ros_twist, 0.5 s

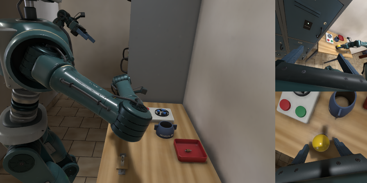R 385 -153 912, 30 6 -95, 22 -97 1, 80. L 308 366 1190, 60 -58 -55, -51 -81 29, 110. Base. Camera 67 -835 1386, 40 83 -40, 91 -41 7

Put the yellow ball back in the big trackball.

right_twist: {linear: {x: 0.010, y: 0.003, z: -0.033}, angular: {x: 0.00, y: 0.00, z: 0.00}}
right_gripper: {position: 0.080}
left_twist: {linear: {x: 0.000, y: 0.000, z: 0.000}, angular: {x: 0.00, y: 0.00, z: 0.00}}
left_gripper: {position: 0.110}
cmd_vel: {linear: {x: 0.000, y: 0.000}, angular: {z: 0.000}}
